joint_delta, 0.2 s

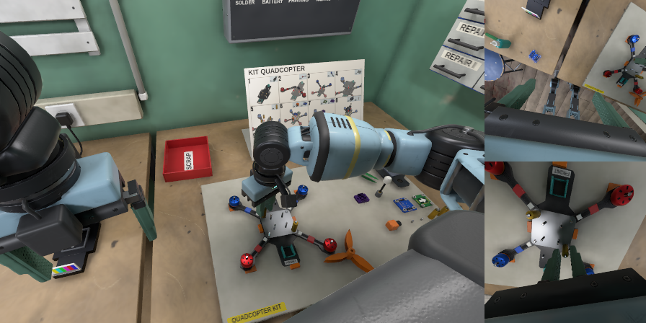R joints 90 49 -80 110 75 -89 -131, 455 -233 880, 0 0 -100, -20 98 0, 19. L joints 109 22 -65 119 -80 112 -82, 360 68 1097, 0 0 -100, 0 -100 0, 110. Torso joints 449. Base. Head -25 43. Camera 164 -35 1369, 66 -31 -68, -42 -91 0

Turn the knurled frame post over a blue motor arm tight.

R522503471501510517234481 B500500500
